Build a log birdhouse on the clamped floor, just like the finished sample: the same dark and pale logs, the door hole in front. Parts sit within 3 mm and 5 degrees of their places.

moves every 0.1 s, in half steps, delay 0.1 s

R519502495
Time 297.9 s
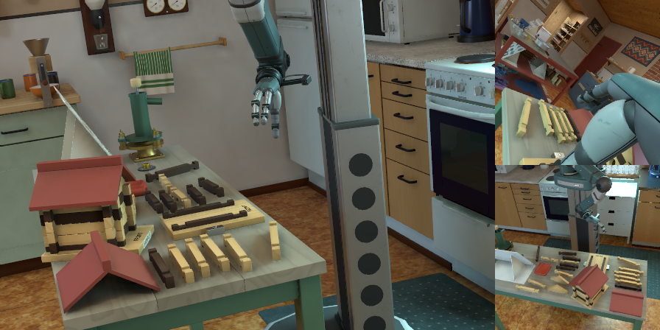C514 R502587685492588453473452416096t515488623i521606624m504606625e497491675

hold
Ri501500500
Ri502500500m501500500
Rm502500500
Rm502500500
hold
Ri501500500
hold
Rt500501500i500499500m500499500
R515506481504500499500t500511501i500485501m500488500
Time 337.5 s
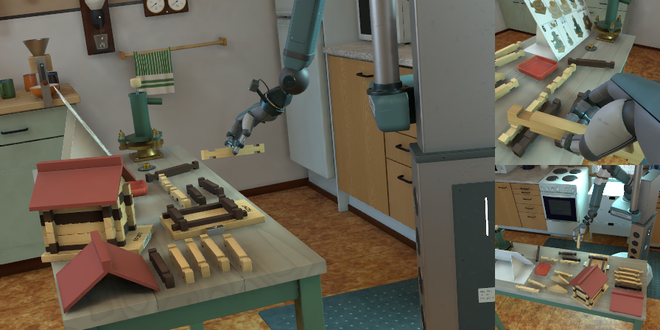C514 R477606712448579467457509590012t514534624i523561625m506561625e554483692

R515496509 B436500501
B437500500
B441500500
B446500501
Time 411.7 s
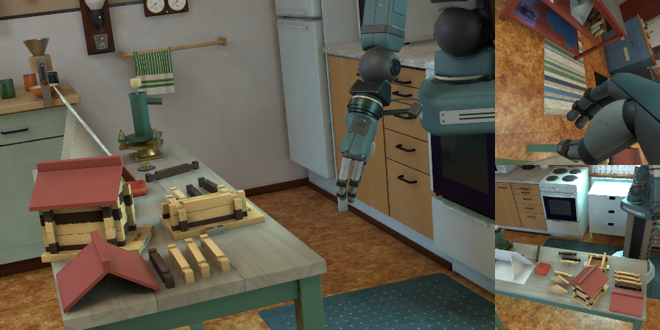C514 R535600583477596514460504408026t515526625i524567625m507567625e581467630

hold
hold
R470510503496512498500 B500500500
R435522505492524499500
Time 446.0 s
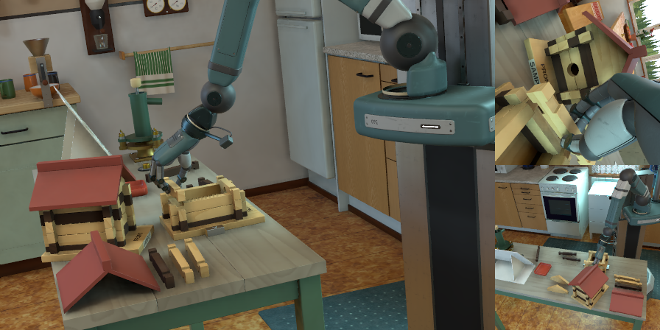C514 R444610663488591540405501469012t514534624i524560625m506561625e519482649

hold
R504500515
hold
R504502515498500501500
R508504514495504506500
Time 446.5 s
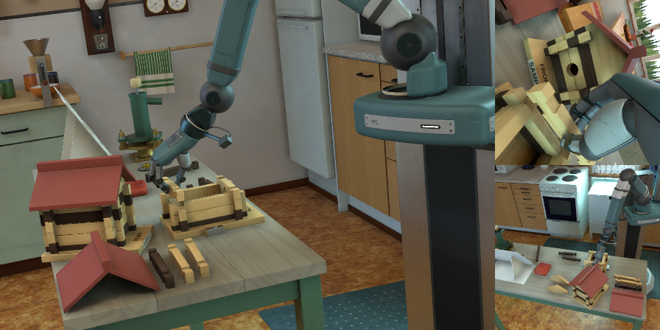C514 R444610663488591540405501469012t514534624i524560625m506561625e519482649

R511508514493508511500
R509510515493506508500
R507512515
R504512515498500501500
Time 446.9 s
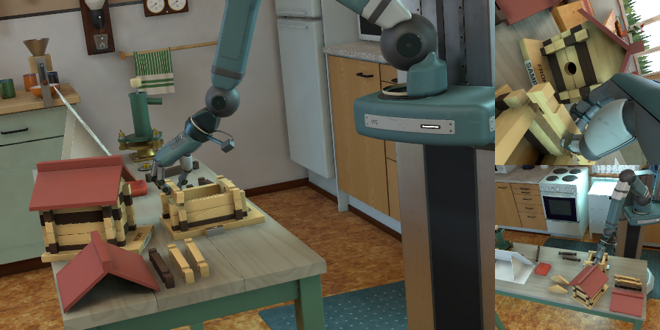C514 R445612663486592537404496474012t514534624i524560625m506561625e518483649

R504512515
R505512514
R505512514
R504510515
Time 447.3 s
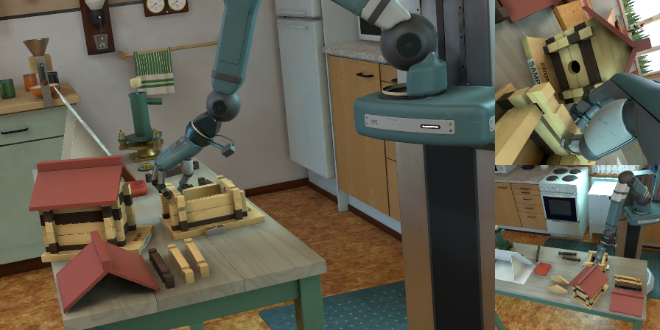C514 R445614663486592537404495474012t514534624i524560625m506561625e516484650

R504510515
hold
Rt502510497i499493498m500495498
hold
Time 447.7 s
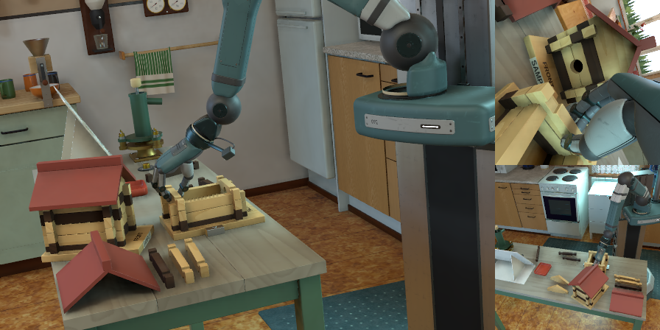C514 R445615663486592537404495474012t514534624i524560625m507561625e515485650

hold
Rt501505499i499497499m500498499
Rt499500500i499500500m499500500
Rt500498500i500502500m500502500
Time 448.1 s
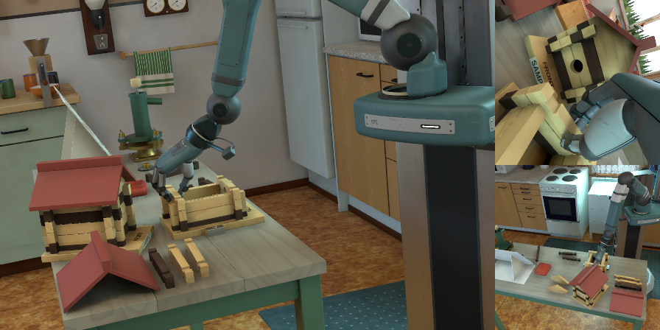C514 R445615663486592537404495474013t514533624i524561625m507562625e515485650

Rt500496500i500504500m500504500
Rt501493500i500506500m500506500
Rt501494500
Rm500502500
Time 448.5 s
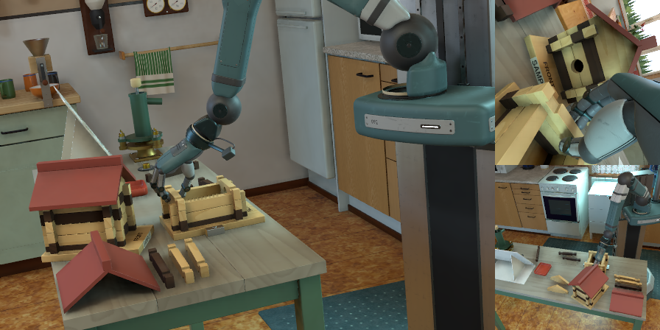C514 R445615663486592537404495474025t514527624i524566625m506567625e515485650

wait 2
R504500515
R504488515
R502468519498500501500
R495458539494510502500
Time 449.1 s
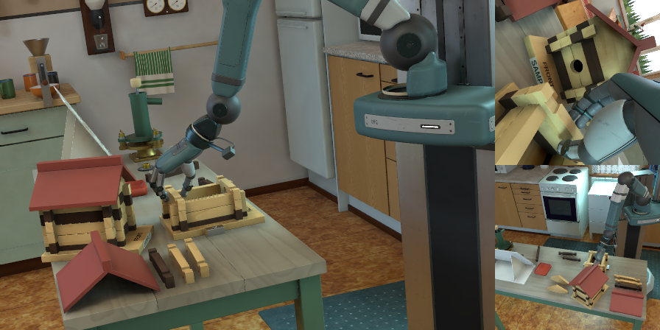C514 R445613663486592537404495474026t515526624i524567625m507568625e517483649

R484462573487524503500
R472474608479536506500
R469488630476544508500
R475496644476548511500
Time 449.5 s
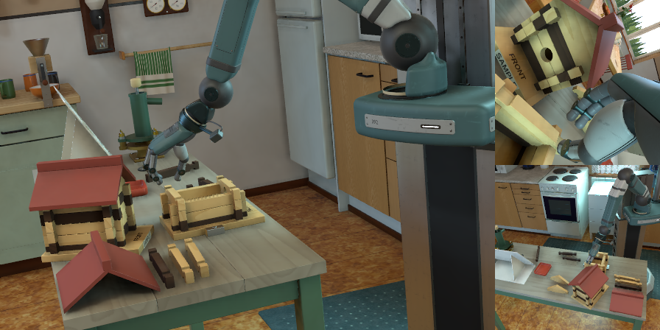C514 R439606677490595530401491495026t515526624i524567625m507568625e519483656

R481498649477548513500
R488498651477546513500
R497500652477546513500
R504500652478546514500
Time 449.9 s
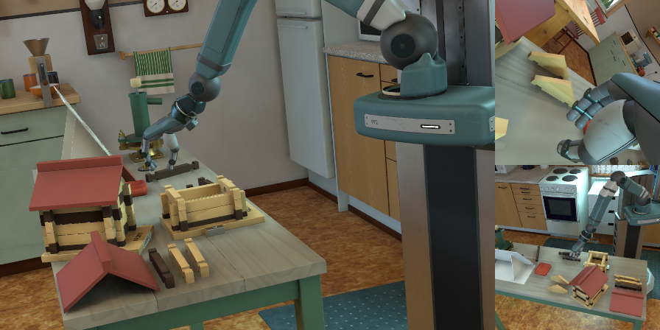C514 R434606704490598517406485532026t515526624i524567625m507568625e518490669

R509500652479544516500
R518500653481544518500
R525502650481544518500
R531502648482542519500
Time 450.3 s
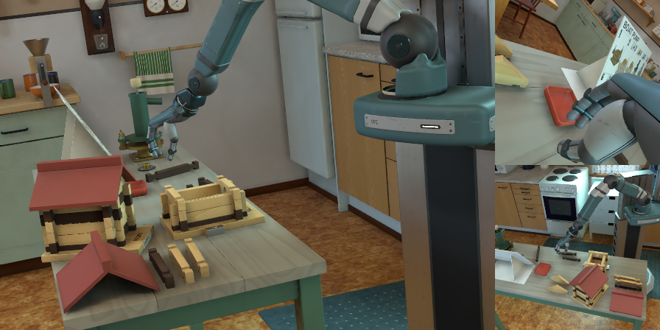C514 R433605732484598506424483563026t515526624i524567625m507568625e520497681

R537502649482542519500
R544502648484540518500
R550502643485540519500
R554502638485538519500
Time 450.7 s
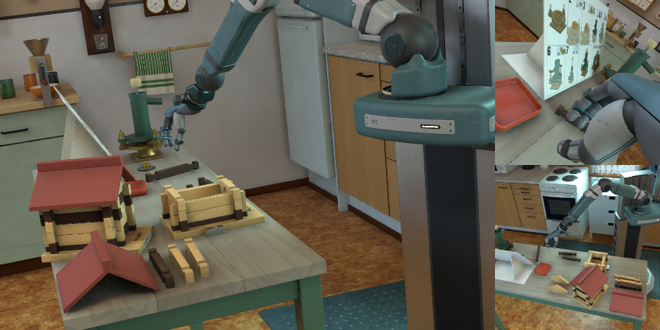C514 R438605760472596500449485585026t515526624i524567625m507568625e523507692

R556502634486536518500
R556504621488532517500
R553504601489528516500
R542502571494518512500
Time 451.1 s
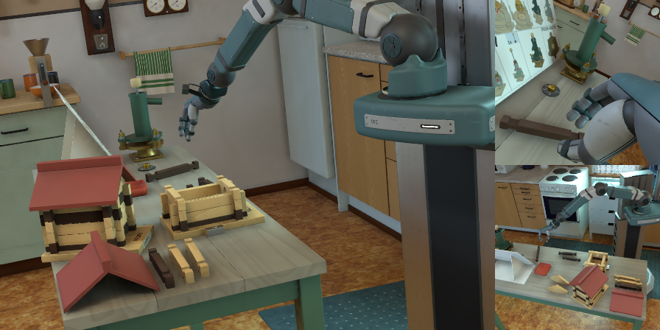C514 R446605784461592500475490596026t515526624i524567625m507568625e527517701

hold
R519502518
hold
hold
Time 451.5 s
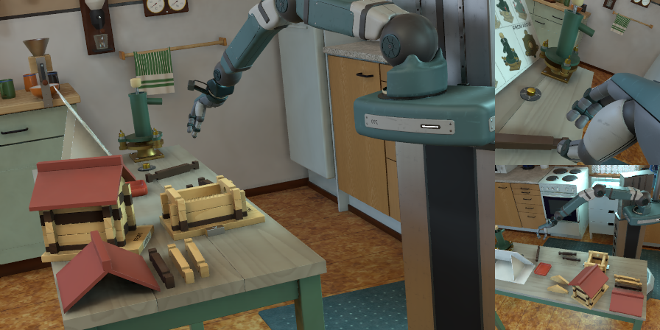C514 R449605789458591501481490598026t515526624i524567625m507568625e528518702

B500500504
B500500515
B500500531
R511502507 B500500546
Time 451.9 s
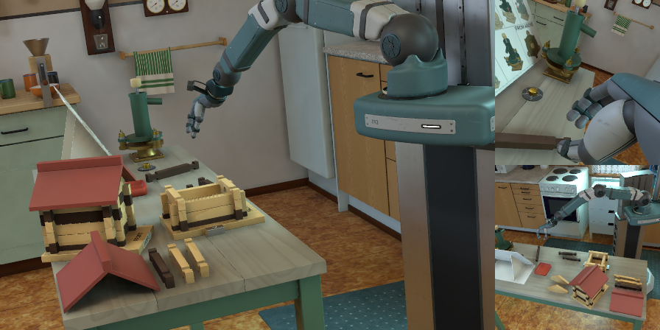C514 R445605785458591500478490597026t515526624i524567625m507568625e526518700

R511502507 B500500558
R509502508 B500500567
B500500572
B499500573
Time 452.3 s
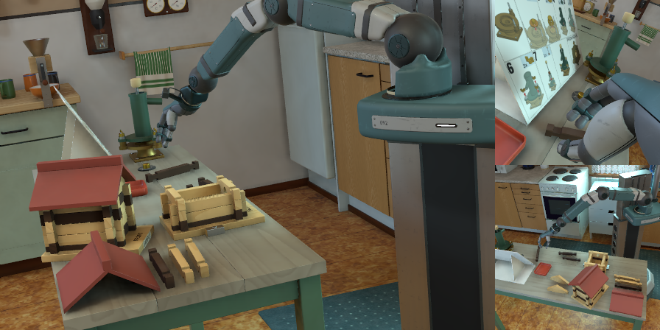C514 R423605758458591492462490592026t515526624i524567625m507568625e517518687

B499500570
B500500560
B501500548
R523494517 B500500534
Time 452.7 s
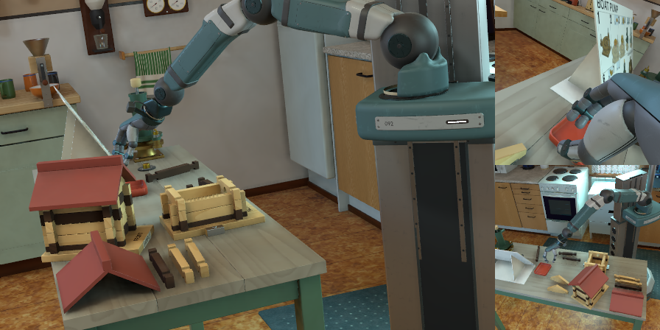C514 R404605724461591485445490583026t515526624i524567625m507568625e513514673

B500500518
R507504512 B497500505
R512502516 B489500499
R516496518 B477500499
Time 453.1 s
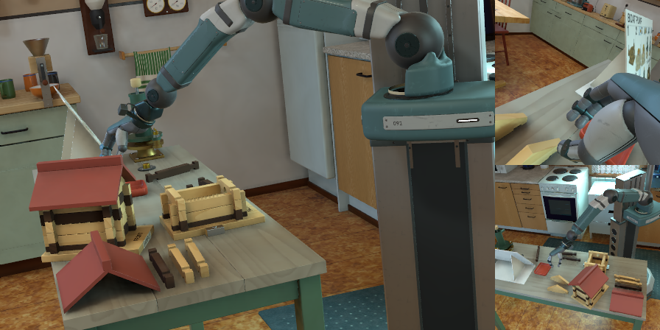C514 R401606716462591483441490580026t515526624i524567625m507568625e513513672

B465500500
B454500500
B446500500
B440500500
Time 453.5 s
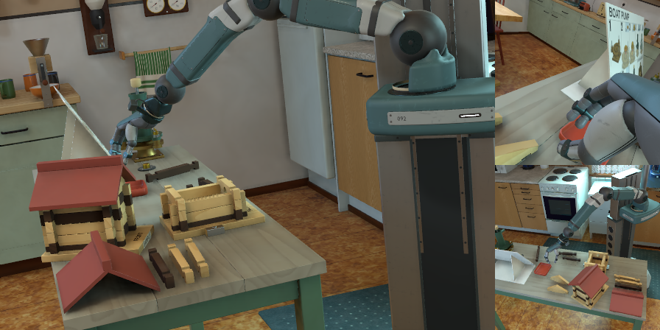C514 R407606731462591483441490580026t515526624i524567625m507568625e519513689

B435500500
B433500500
B433500500
B434501499
